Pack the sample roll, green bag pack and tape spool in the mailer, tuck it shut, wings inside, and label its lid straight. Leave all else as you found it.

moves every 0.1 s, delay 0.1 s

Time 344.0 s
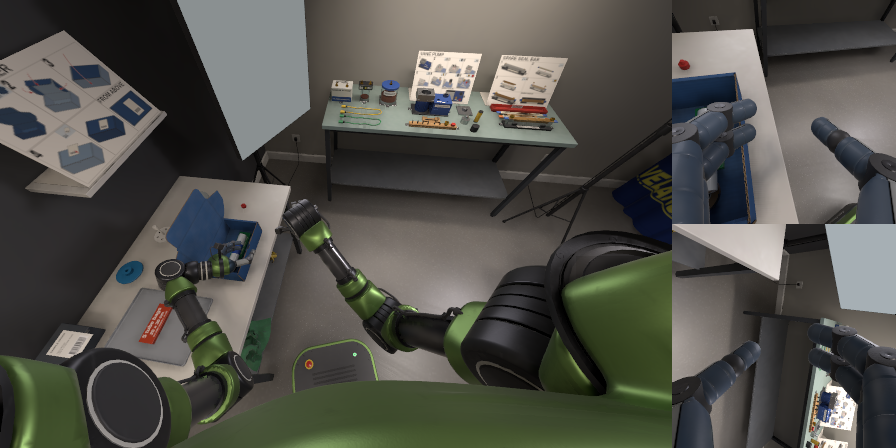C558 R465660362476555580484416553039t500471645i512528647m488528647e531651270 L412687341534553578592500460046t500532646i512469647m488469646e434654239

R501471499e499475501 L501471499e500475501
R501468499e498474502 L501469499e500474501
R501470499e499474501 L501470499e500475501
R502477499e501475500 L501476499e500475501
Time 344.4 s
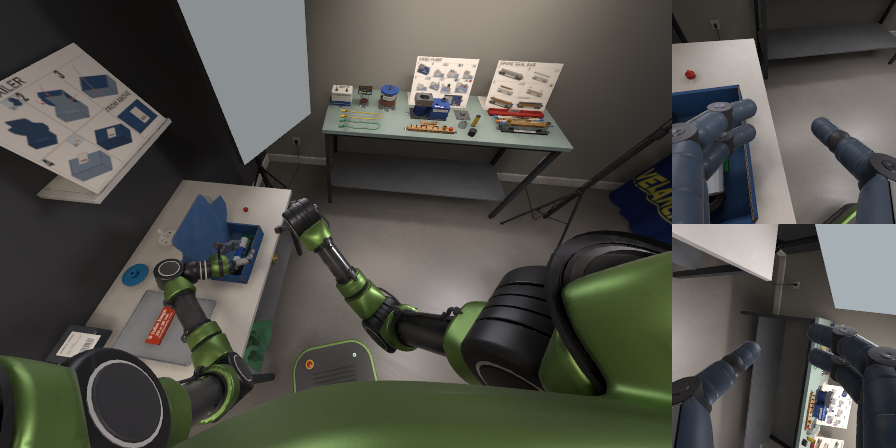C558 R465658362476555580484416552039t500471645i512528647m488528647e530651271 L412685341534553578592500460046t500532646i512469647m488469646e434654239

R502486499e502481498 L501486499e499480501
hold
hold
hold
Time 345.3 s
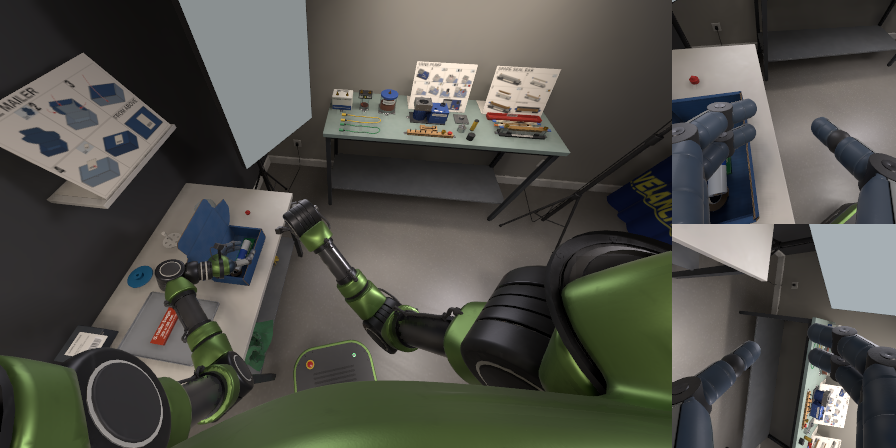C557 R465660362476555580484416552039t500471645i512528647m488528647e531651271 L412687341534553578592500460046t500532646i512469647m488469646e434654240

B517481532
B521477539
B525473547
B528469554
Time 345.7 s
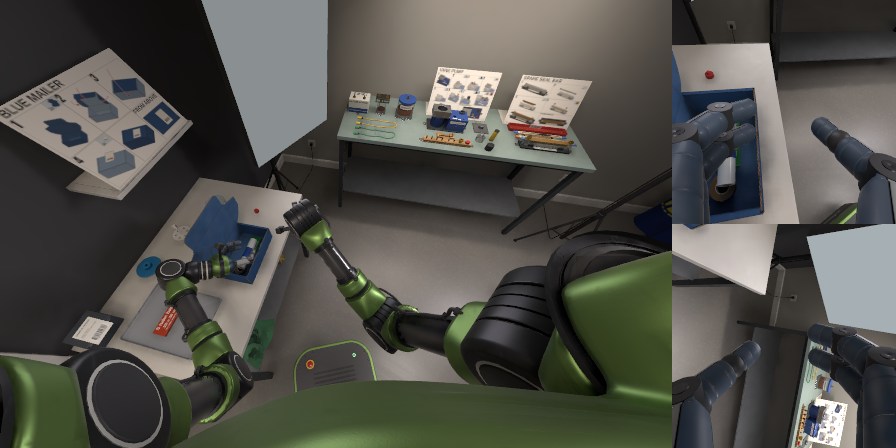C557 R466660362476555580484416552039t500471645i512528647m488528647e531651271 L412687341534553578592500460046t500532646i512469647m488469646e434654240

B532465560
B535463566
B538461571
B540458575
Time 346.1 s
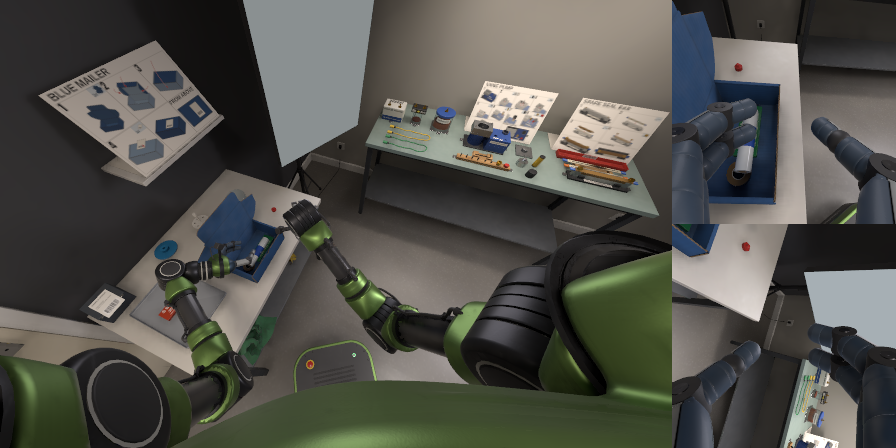C557 R465660362476555580484416553039t500471645i512528647m488528647e531651275 L412687341534553578592500460046t500532646i512469647m488469646e435654241

B542456578
B543456580
B544455581
B544455581
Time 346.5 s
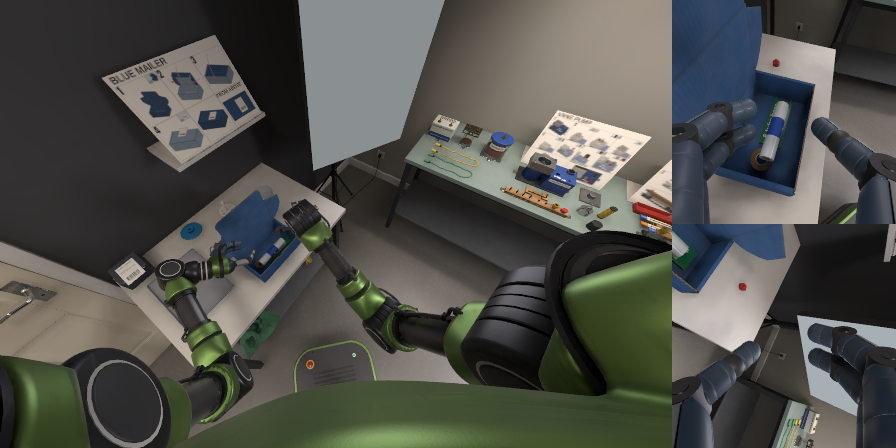C557 R465660362476555580484416553039t500471645i512528647m488528647e530651271 L411687341534553578592500460046t500532646i512469647m488469646e433654240

B544455580
B543456579
B541457576
B539460573
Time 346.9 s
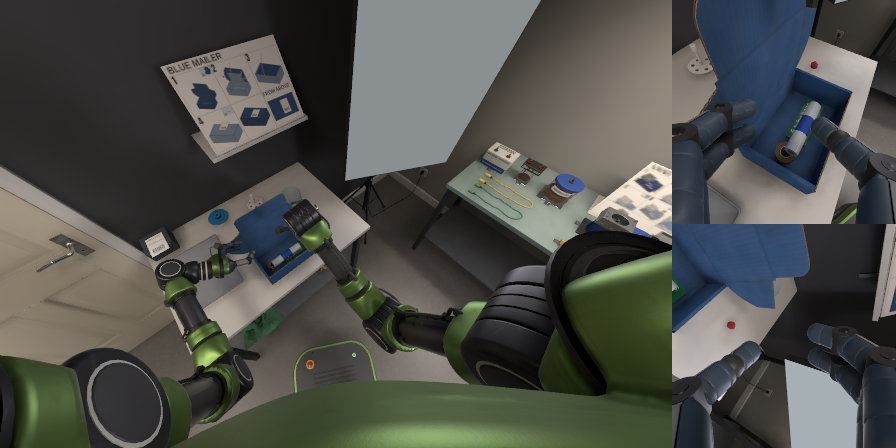C558 R465660362476555580484416553039t500471645i512528647m488528647e531651274 L411687341534553578592500460046t500532646i512469647m488469646e435654240

B536462568
B533464563
B530467557
B527471551
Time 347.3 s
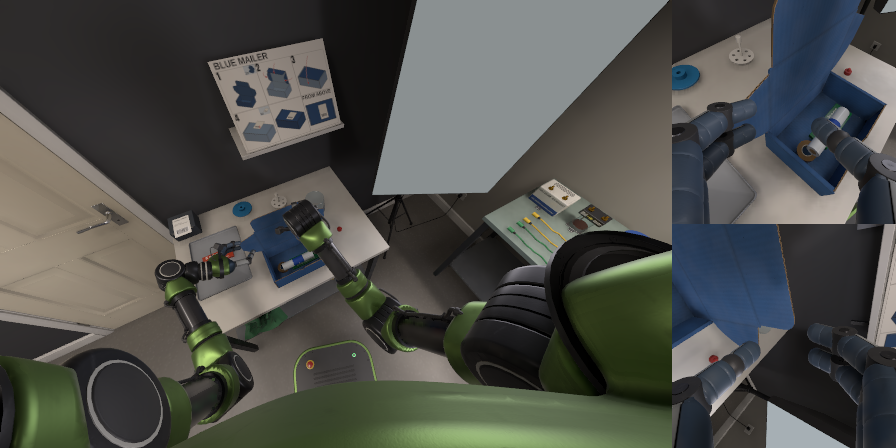C558 R465660362476555580484416553039t500471645i512528647m488528647e530651270 L411687340534553578592500460046t500532646i512469647m488469646e433654239

L500499499 B523475544
B519480536
B514484527
B509489519
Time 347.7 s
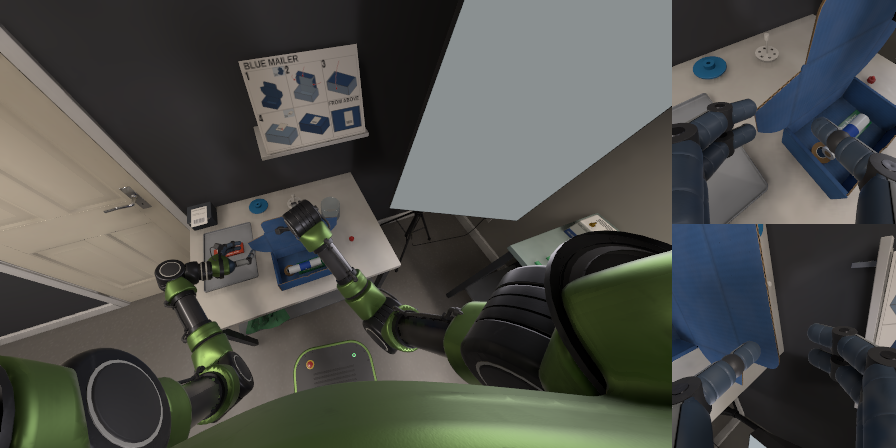C558 R465660361476555580484416553039t500471645i512528647m488528647e530651270 L411687340533553578592500460046t500532646i512469647m488469646e434654238

B505494511
hold
hold
hold
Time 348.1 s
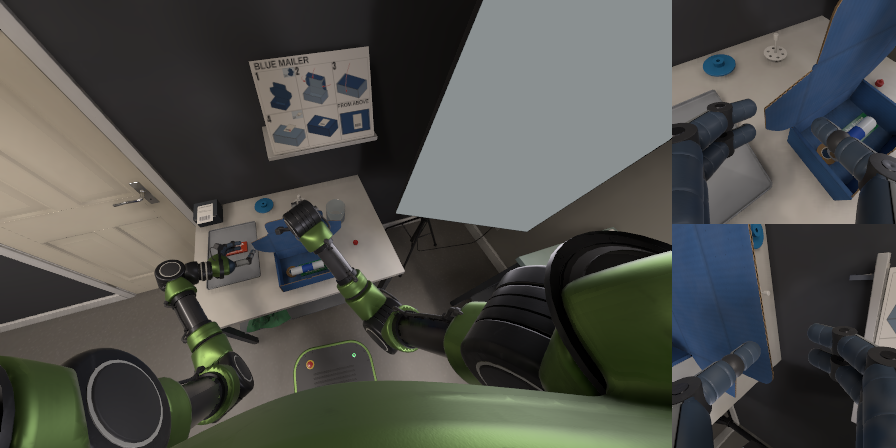C558 R465660361476555580484416553039t500471645i512528647m488528647e530651269 L412687340534553578592500460046t500532646i512469647m488469646e434654238

hold
hold
hold
hold
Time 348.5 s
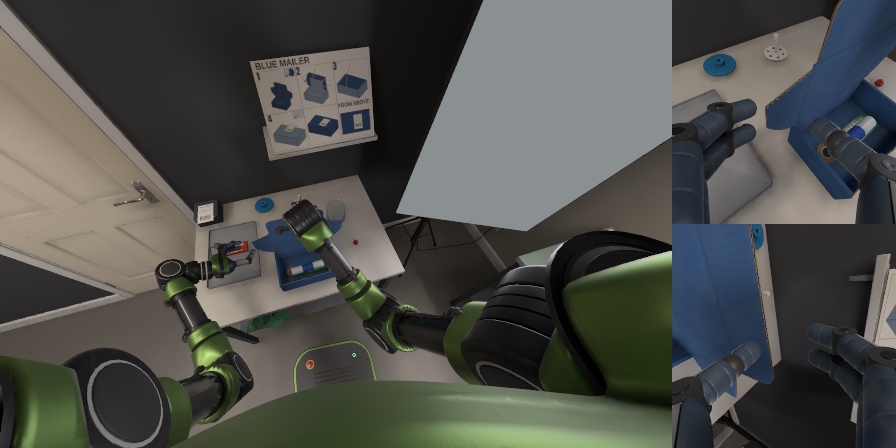C558 R465660362476555580484416553039t500471645i512528647m488528647e531651270 L412687341534553578592500460046t500532646i512469647m488469646e434654239

R501499499
hold
hold
hold
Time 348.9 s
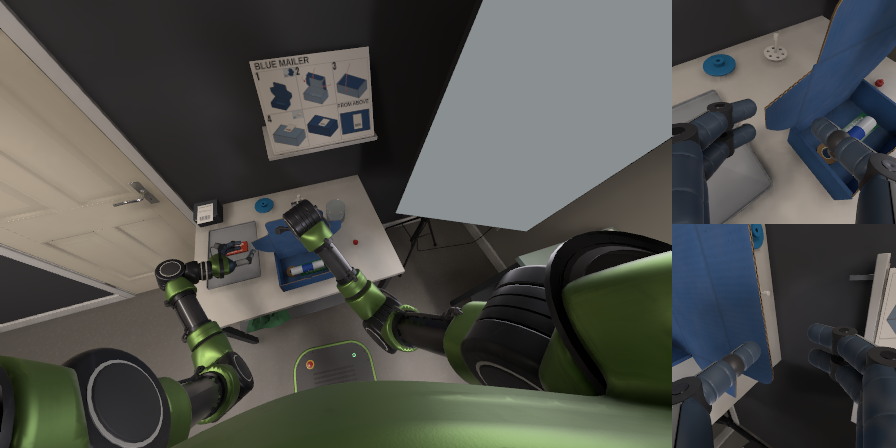C558 R465660362476555580484416553039t500471645i512528647m488528647e531651270 L412687341534553578592500460046t500532646i512469647m488469646e434654239

hold
R499506501 L499507504
R497513502 L497515508
R494522504 L494525513
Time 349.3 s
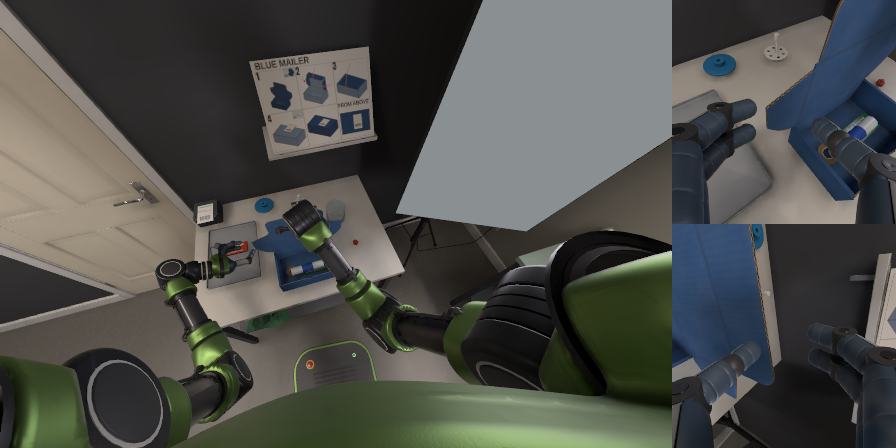C558 R465661362476555580484416553039t500471645i512528647m488528647e530651270 L411688342534553578592500460046t500532646i512469647m488469646e433654240

R493527507498499500500 L492531515
R493527510496499499500 L492531515
R495524512494499499500t500504500i500496500m500496500 L494526512500499500500
R497521509494500498500t500505500i500495500m500495500 L497515507
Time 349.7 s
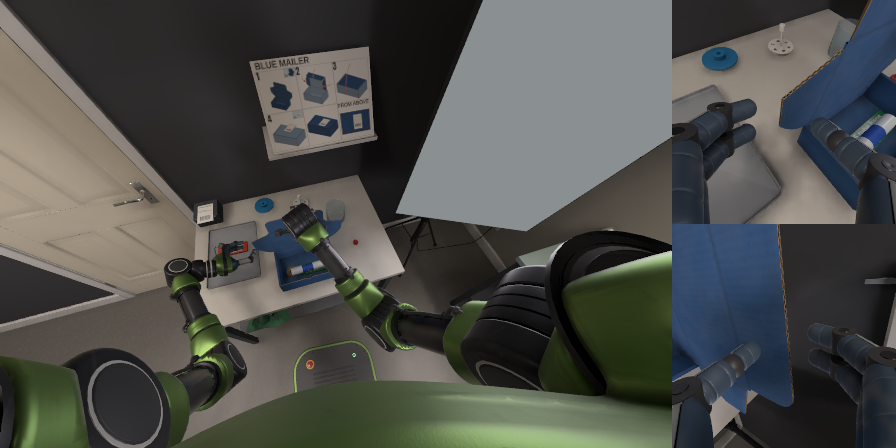C558 R462671366476558578483419556038t500472645i512527647m488527647e529650272 L408700347534553578592500460046t500532646i512469647m488469646e428653246

R500519506494500498500
R501515502495500499500t500505500i500495500m500495500
R501510500496500499500t500505500i500495500m500495500 L502499498
R501505498t500505500i500495500m500495500
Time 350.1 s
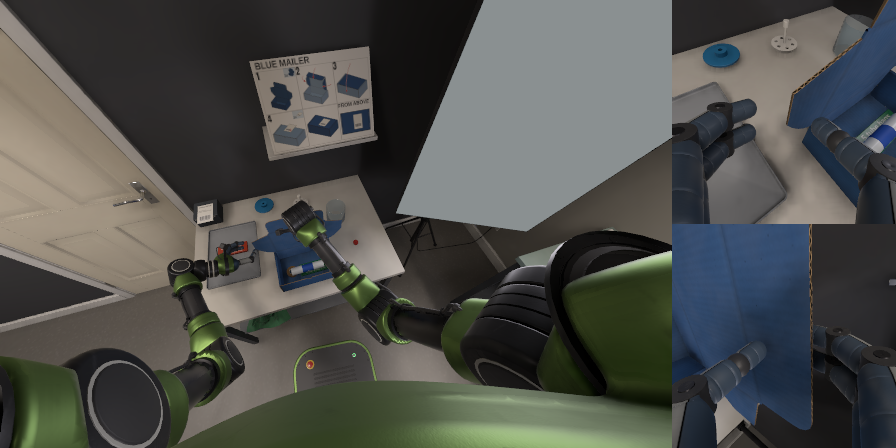C558 R461677367477563574482422560028t500477645i512522647m488522647e528649274 L408701348533553578592500461046t500532646i512469647m488469646e428653247

R502502497t500505500i500495500m500495500
R502500497t500505500i500495500m500495500
R502500496t500505500i500495500m500495500
R503501493502500501500t500505500i500495500m500495500
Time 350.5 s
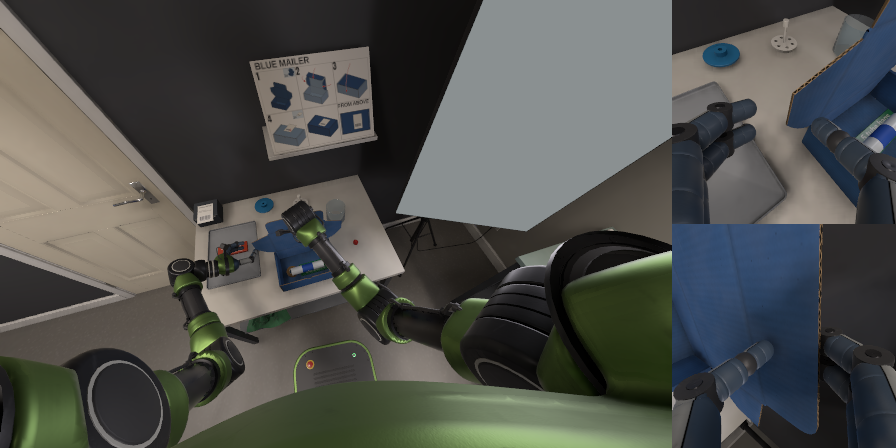C558 R462678367478564573481423562015t500484645i512516647m488516647e528649275 L408702348533553578592500461046t500532646i512469647m488469646e428653247

R504502489505500502500t500505500i500495500m500495500
R505503487506500502500t500501500i500499500m500499500
R505505487508500502500t500506497i500495498m500495498
R505508487512500504500t500513493i500489495m500489495
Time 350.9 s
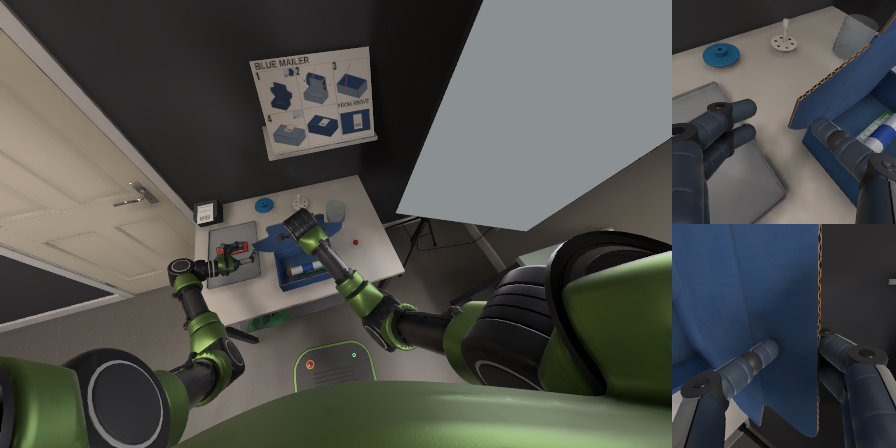C558 R462679363477559577483419557010t500487645i512514647m488514647e531651270 L408701348533553578592500461046t500532646i512469647m488469646e428653247

R505511486516500505500t500517491i500485493m500485493
R506514486519500506500t500514493i500487495m500487495
R505515487521500506500t500512495
R505517489521500506500t500510496
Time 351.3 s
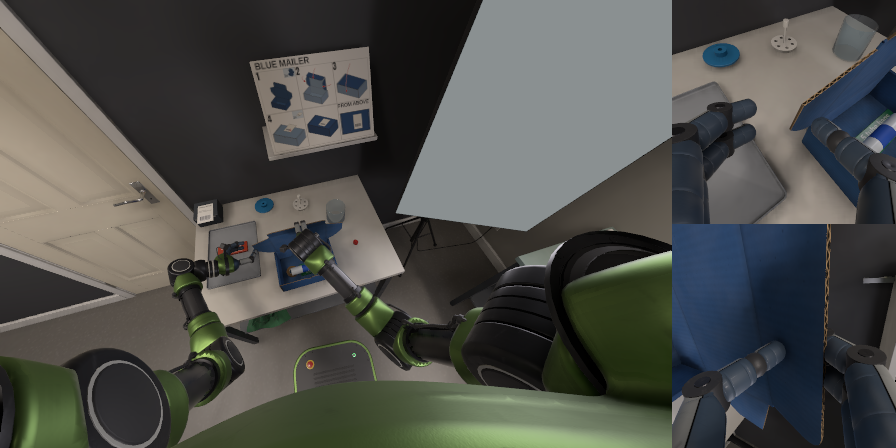C558 R464682360474543586488410542000t500493641i512511645m488511645e538654262 L408702348533553578592500461046t500532646i512469647m488469646e427653247

R504518491520500506500t500508497i500487495m500487495
R503519494520499506500t500505498i500486494m500486494
R503521496520499506500
R502522497519499506500t500502500i500484493m500484493
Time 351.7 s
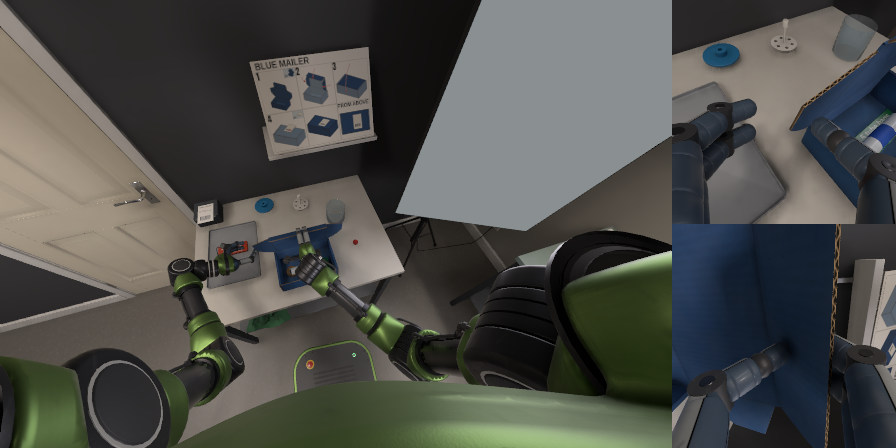C557 R464686358472515595496401515000t500498639i512512646m488512646e547655254 L408701349533553578592500461046t500532646i512469647m488469646e427653248

R502524499518500505500
R501523501517500505500
R501521502517500505500i500485493m500485493
R500519503516499505500
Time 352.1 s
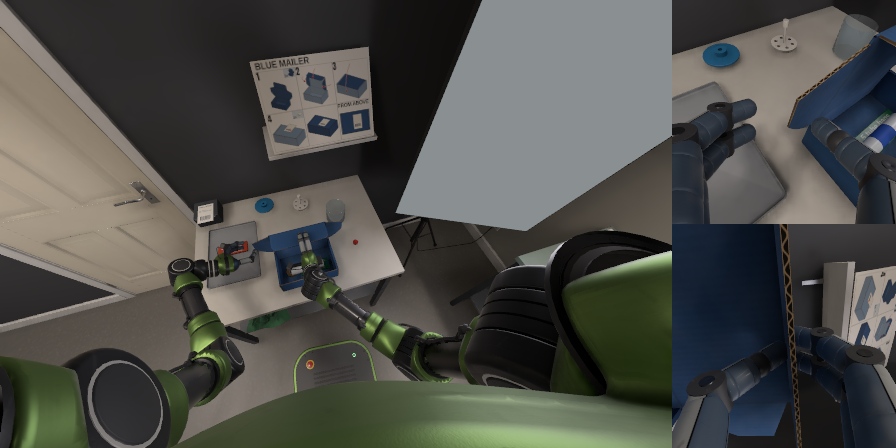C557 R464692358472495596501400495000t500495642i512511645m488510645e547655253 L408702349533553578592500461046t500532646i512469647m488469646e427653248

R500518504516499505500t500505498i500486494m500487494
R500517505515499505500i500487494
R499515506514500504500
R499515507514500504500t500507497
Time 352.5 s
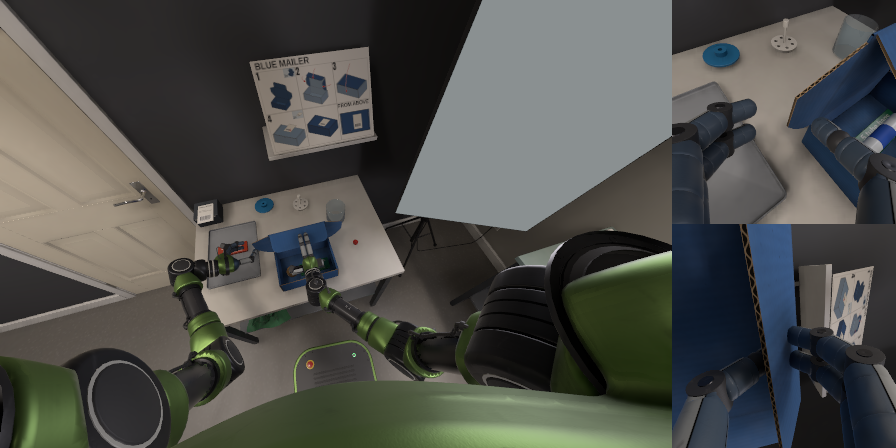C557 R464696360472474592508404475000t500494643i512510645m488510645e543655257 L408701349533553578592500461046t500532646i512469647m488469646e427653248

R499513507513500504500
R499510505509499503500
Rt500508496
hold
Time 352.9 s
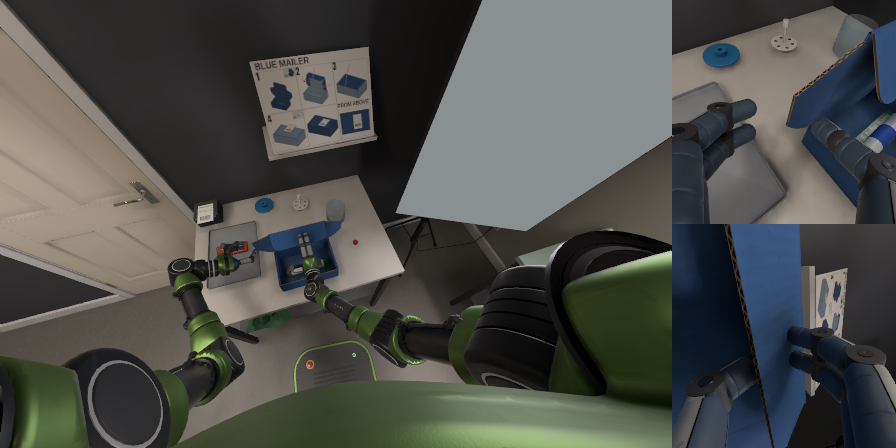C557 R463699362474459587512409461001t500493643i512511645m488511645e534653264 L408702349533553578592500461046t500532646i512469647m488469646e427653248

hold
hold
R503502495495501498500t500506497i500490495m500489495
R504498492491501497500t500502499i500496499m500496499
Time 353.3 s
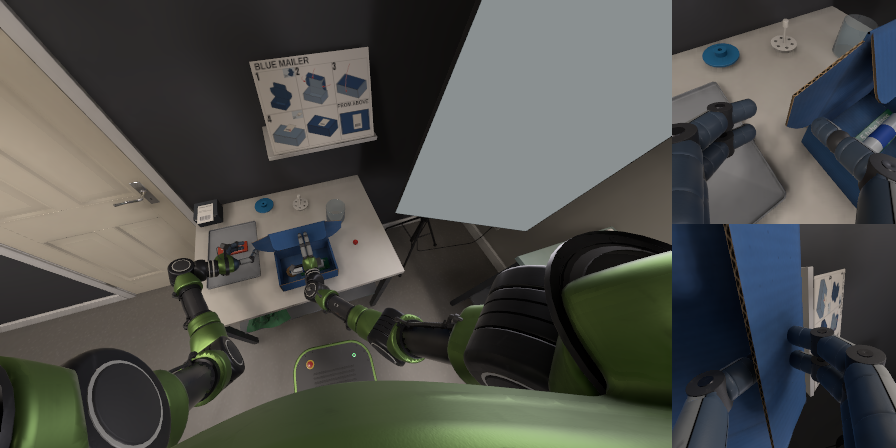C557 R463699362474458587512409460001t500493643i512511645m488511645e533653264 L408701349533553578592500461046t500532646i512469647m488469646e427653248

R505493490486500496500t500499500i500501500m500501500
R505488490483500495500t500498500i500502500m500502500
R505484490481500495500t500496500i500503500m500503500
R504479492478500494500t500495500i500503499m500503499
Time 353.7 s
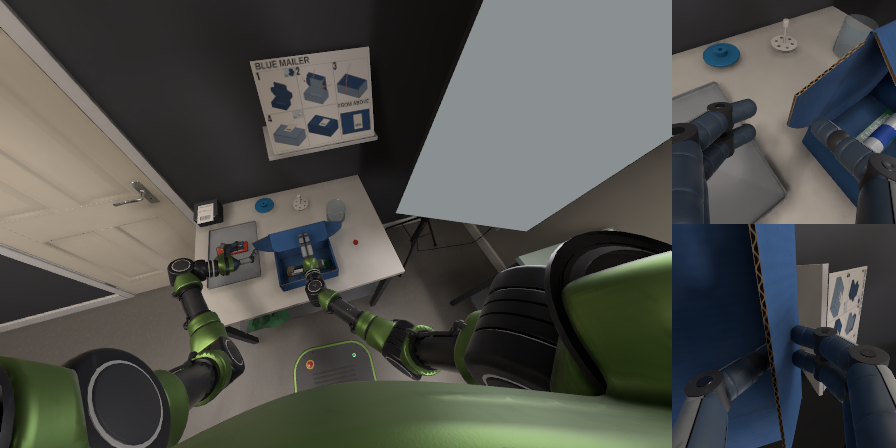C558 R464696359473475593507403476005t500492643i512514646m488514646e542654257 L408702348533553578592500461046t500532646i512469647m488469646e427653247

R502475493474499493500t500486501i500512500m500512500
R500474496472499492500t500486502i500513500m500513500
R498478498471499492500t500488502i500509501m500509501
R499481493477499494500t500492501i500505500m500505500
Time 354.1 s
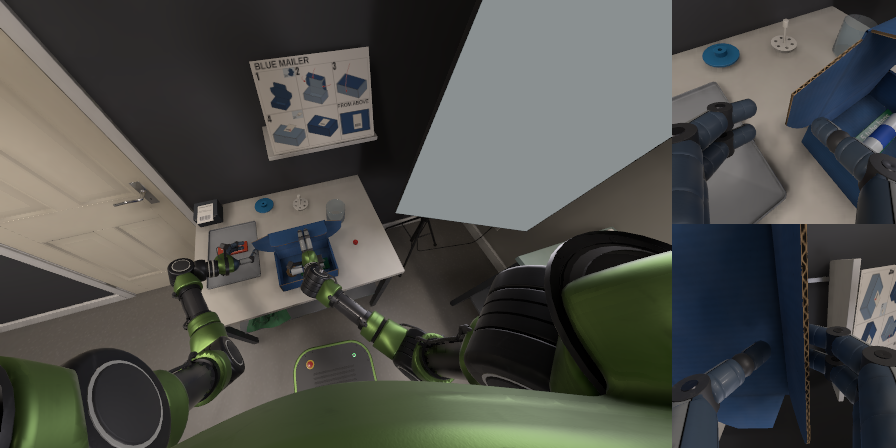C558 R465689357472507596498400507029t500478645i512525646m488525646e548655252 L408701348533553578592500461046t500532646i512469647m488469646e427653247

R503484482486499496500t500491500i500505500m500505500
R513485471492500499500t500493500
R526483466491502503500
R535482474485504507500
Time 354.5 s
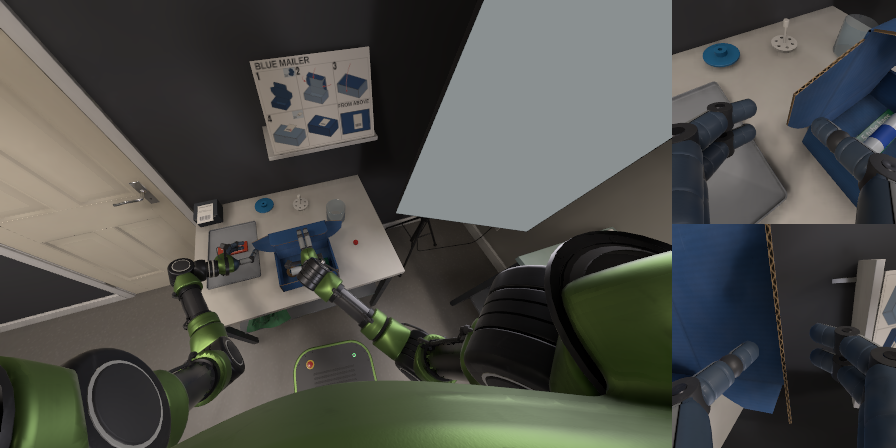C558 R469683349472527592494404527044t500469645i512530646m488530646e552655249 L408702348533553578592500461046t500532646i512469647m488469646e428653247

R540483491478504512500
R540488507475503516500
R539493517474501519500
R540501521475501521500
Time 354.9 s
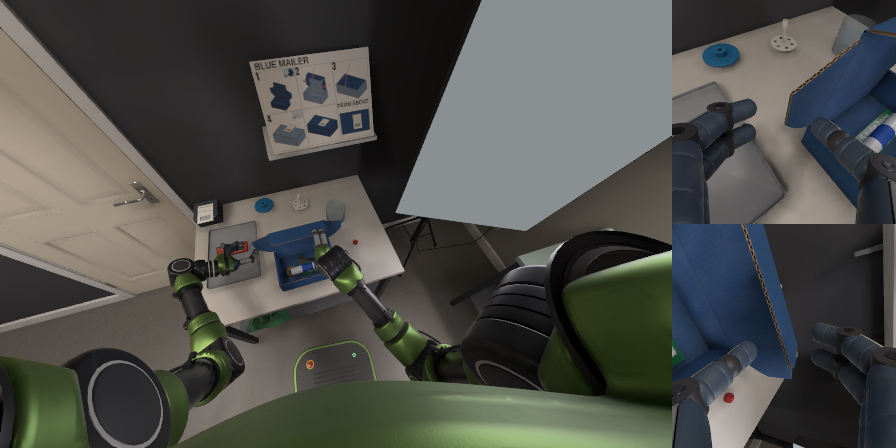C557 R482679349469548582511416553045t500468645i512531646m488531646e554655246 L408701349533553578592500461046t500532646i512469647m488469646e427653248

R543507524477501524500
R545515525479503525500
R545522527480504526500
R542529531480505526500
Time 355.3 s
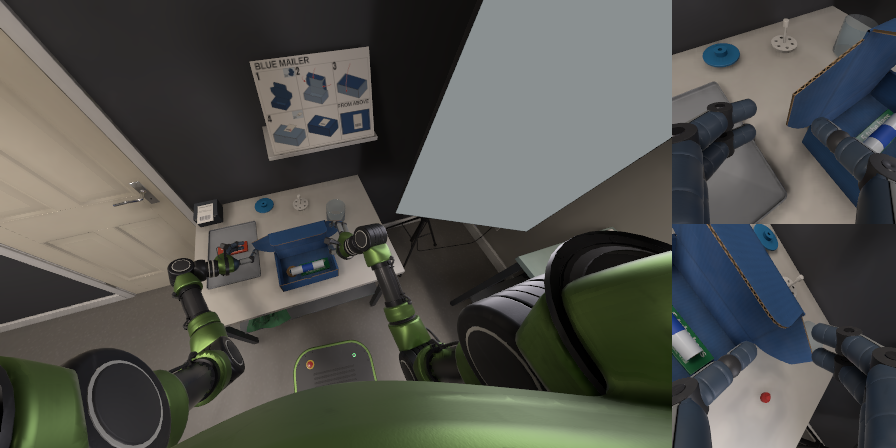C558 R495683356456557569531437571045t500468645i512531646m488531646e551655247 L408702348533553578592500461046t500532646i512469647m488469646e427653247

R537533535480505526500
R529534538480504526500
R522533540479503525500
R515527538480502523500
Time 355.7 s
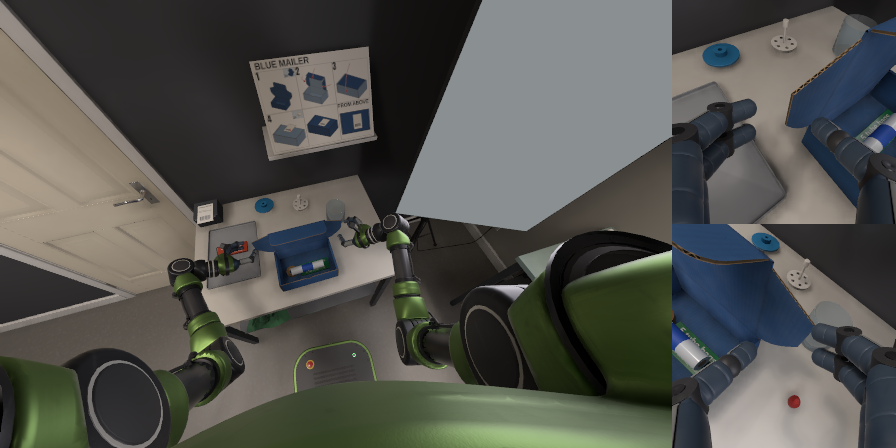C558 R507696370439556556552474582045t500468645i512531646m488531646e550654267 L408702348533553578592500461046t500532646i512469647m488469646e427653247

R509519532482501519500
R504510521486500513500
R502504510
hold
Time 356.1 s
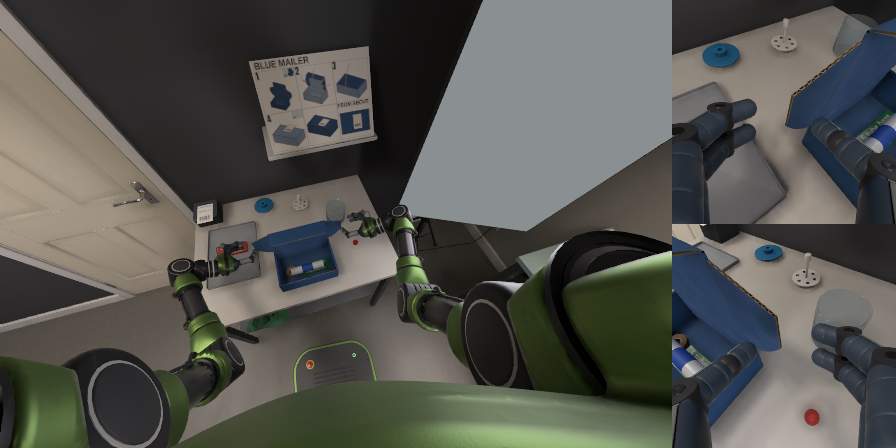C558 R509701378429553547554499584045t500468645i512531646m488531646e552649282 L408702348533553578592500461046t500532646i512469647m488469646e427653246

hold
hold
hold
hold
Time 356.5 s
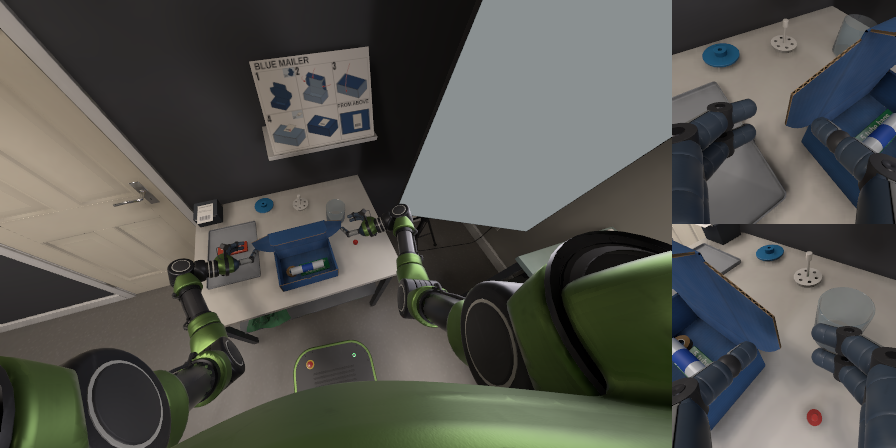C558 R509702379429553546554500584045t500468645i512531646m488531646e552649285 L408701348533553578592500461046t500532646i512469647m488469646e427653247

hold
R499500499
hold
hold
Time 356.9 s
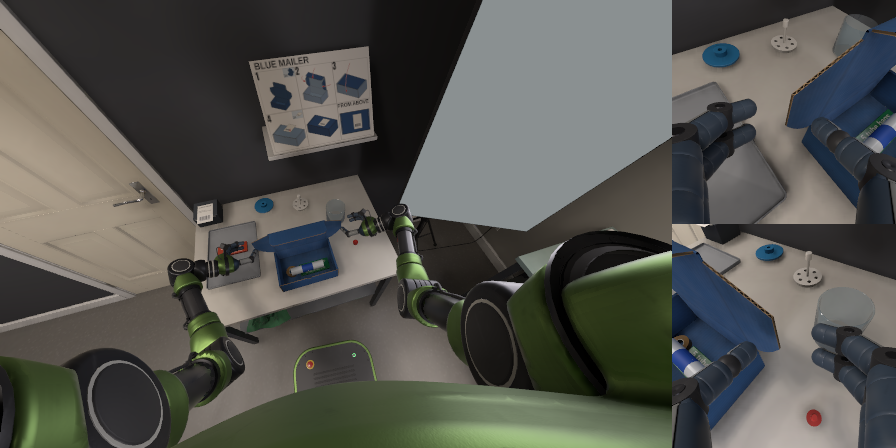C558 R509702379429553546554500584045t500468645i512531646m488531646e552648285 L408701348533553578592500461046t500532646i512469647m488469646e427653247

R500499499
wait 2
R496500499 L504500502
R491500499 L507501505
R484501499 L512502509
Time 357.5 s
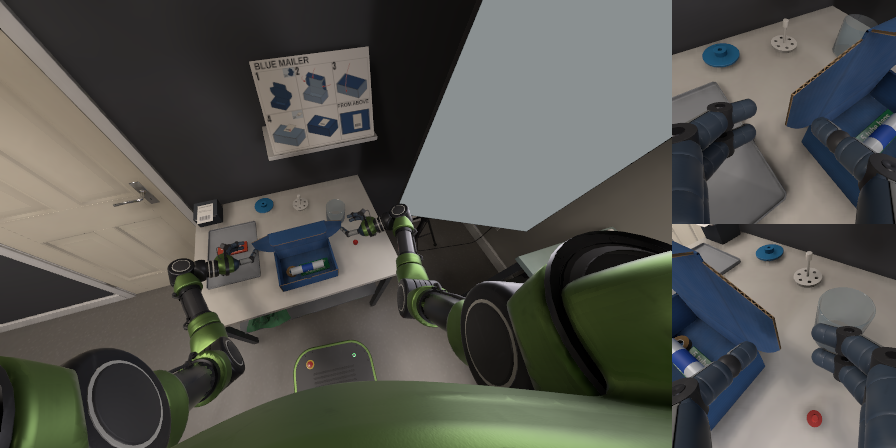C558 R508702379429553546554500584045t500468645i512531646m488531646e552648285 L408702349533553578592500461046t500532646i512469647m488469646e427653247

R480501498500501500500t500504500i500496500m500496500 L516502511t500495500i500505500m500504500
R480502498t500505500 L517502510501501500500t500494500m500505500
R482501497i500496500m500496500 L516502508i500506500
R487501497t500505500i500496500m500496500 L512501505t500494500i500506500m500505500
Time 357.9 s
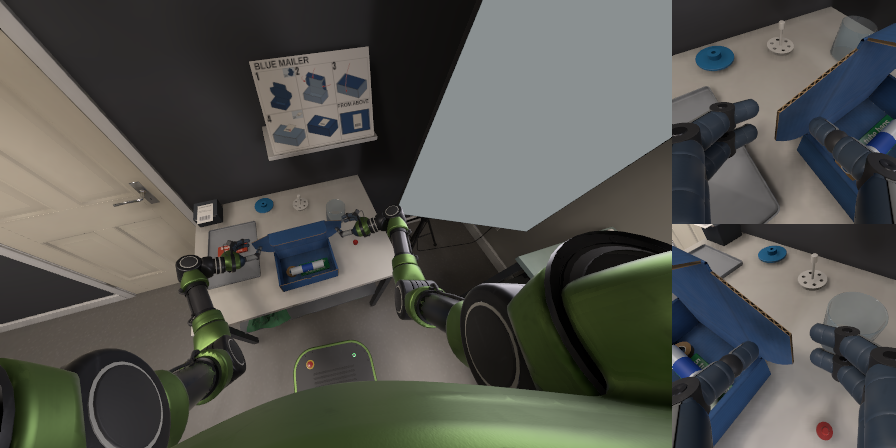C558 R502703379429553546555500584040t500471645i512529646m488528646e550649284 L413703352533553578592500461040t500529646i512472647m488471646e428652248

R491500497t500505500i500496500m500496500 L510500503500500500500t500494500i500506500m500505500
R495500498i500496500m500496500 Lt500494500i500506500
Rt500505500i500496500m500496500 L503500499t500494500i500506500m500505500
R500500498t500505500i500496500m500496500 Lt500494500i500506500m500505500
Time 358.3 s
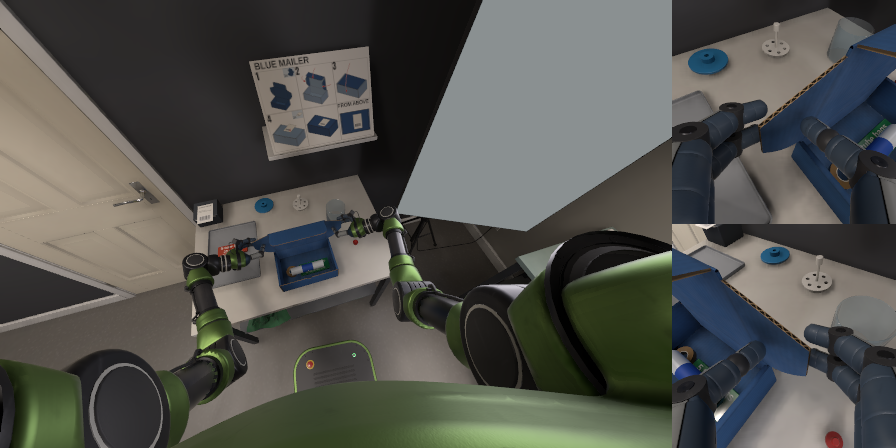C558 R498703379429553547555500583030t500477645i512524646m488524646e549649284 L416703354534553578592500460027t500522646i512479647m488477646e429653248

R501499497i500496500m500496500 L501499498t500494500i500506500
R501499496t500505500i500496500m500496500 L501499497t500494500i500506500m500505500
R501499495t500505500i500496500m500496500 L502499496t500494500i500506500m500505500
R501499495i500496500m500499500 L502499495t500499500i500506500m500500499
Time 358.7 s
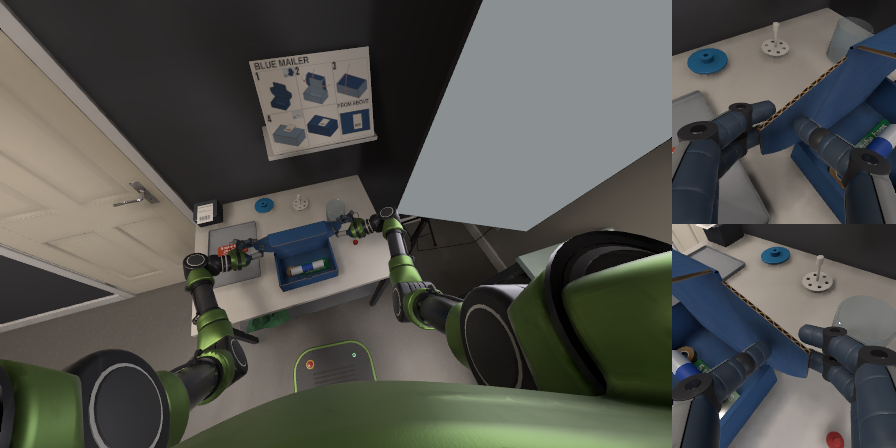C558 R498703378429553547555500583021t500482645i512520646m488521646e549649283 L417703353534553578592500460015t500515646i512485647m488481647e429653247

R501499495t500505500i500496500m500501500 L502499495i500506500m500499500
R501499495t500505500i500496500 L502499495i500506499
R501499495i500496500 L502499495t500498499i500501499m500501500
R501500495t500505500i500496500 L502499495t500490496i500505497m500507498
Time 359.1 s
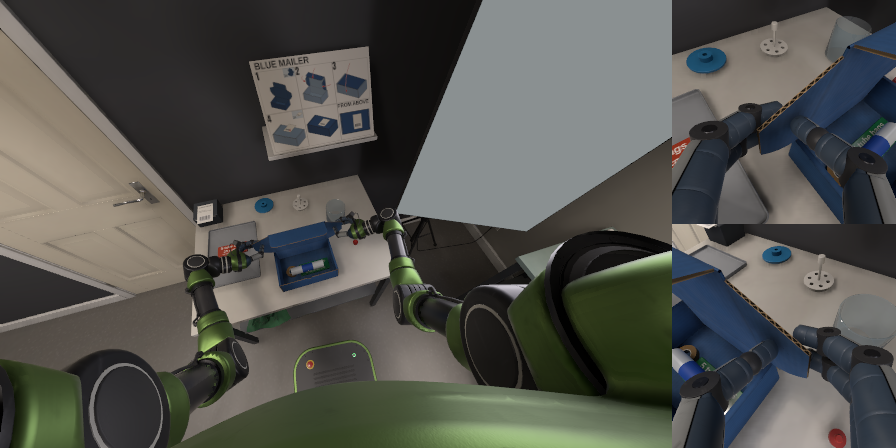C558 R498703377429553547555500583014t500487645i512515646m488521647e549650282 L417703352534553578592500460011t500514646i512492647m488480647e430653246

R501500495t500499500i500496500 L502500495t500486494i500507496m500511496
R501500495t500499500i500496501 L502499496t500490496i500506497m500508497
R501499494i500496501 L502499496t500491496i500507497m500509497
R500499492500503500500i500495500 L504499494500497500500t500490496i500509497m500510497
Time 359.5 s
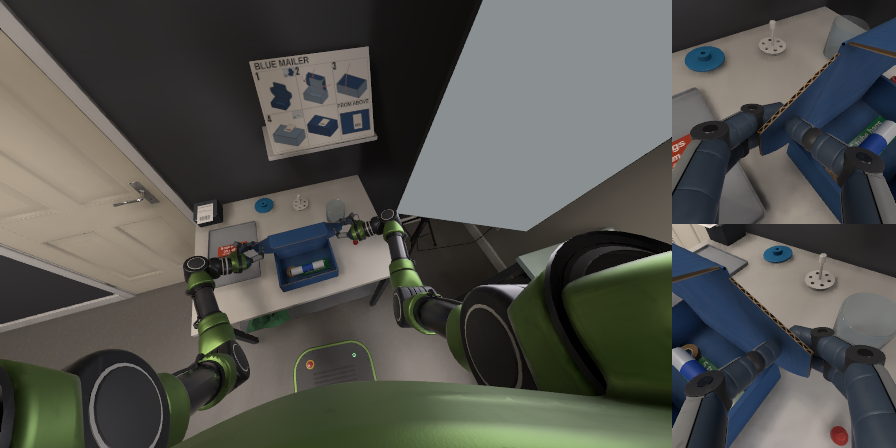C558 R499703375429553547555500583011t500489646i512511646m488522647e549650280 L418703351534553578592500460004t500509644i512494645m488482646e431653245

R499499488500507500500i500494500 L507499491500493500500t500488494i500510495m500511496
R496500483500513500500t500507497i500494497m500494498 L512500488500486500500t500486493i500512494m500512495
R494500479500519500500t500515493i500490494m500488496 L516500486500480500500t500485492i500513493m500513495
R492500478501523501500t500520489i500485491m500483494 L520500486501477500500t500485492i500514493m500514495
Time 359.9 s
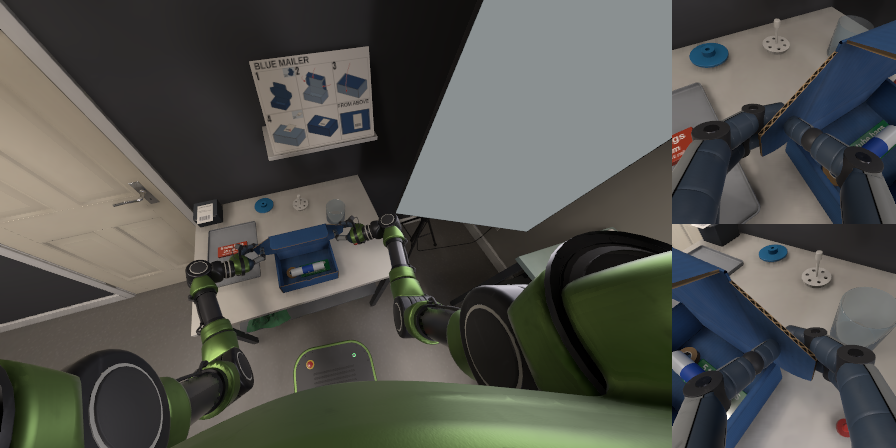C558 R498703371435554554563500577005t500491644i512507647m488520646e549653268 L421703348525553581595500470001t500508643i512495645m488484646e438655235

R491499479501525501500t500516492 L521500487501475500500t500486493
R488500481501525501500t500513493i500483492 L522500490501475500500i500515493
R485500483500525500500t500511495 L522501493500475500500
R483500484500525500500i500482491m500489496 L522501496500475500500t500488494i500517491m500509496
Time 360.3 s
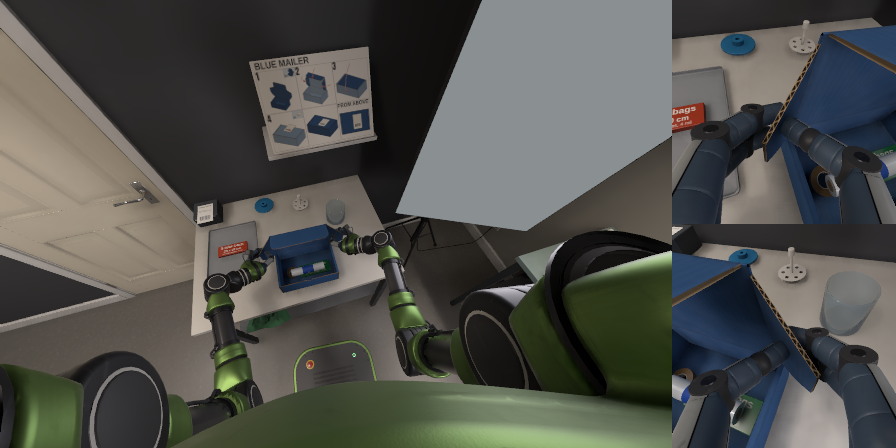C557 R495704366453553571583500555000t500496642i512508646m488515645e549655251 L426704345500553585600500499000t500506642i512493645m488488644e445654220

R483501486501524501500i500481491 L521502498500476500500m500507498
R485501489501520501500i500481490m500492497 L518502498501480499500
R489501492501515501500 L513502498501484499500i500519491m500505499
R491501494500512501500t500512494i500480490m500495498 L510502499501487499500
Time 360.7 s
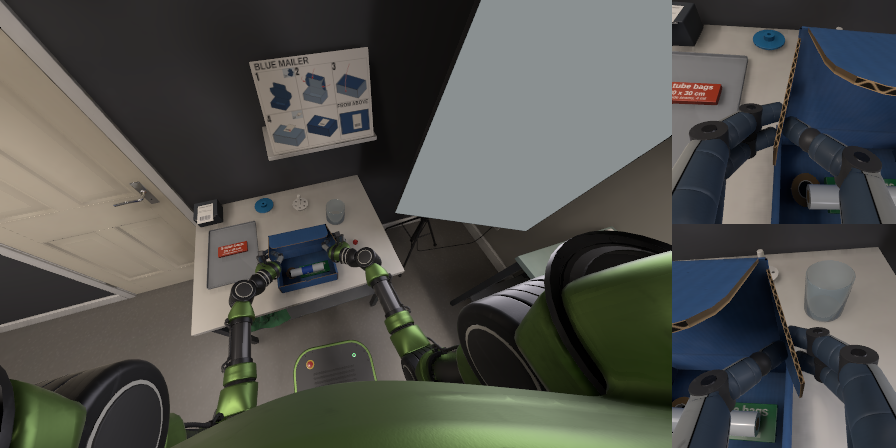C557 R491704362473553580595500532000t500496643i512508646m488512644e552655244 L432704345479553582597500525000t500506643i512493645m488490644e444653213

R492501495500510501500 L508502499501490499500
R494500496500507501500 L507502499500493500500
R496500498 L504501499500497500500
hold
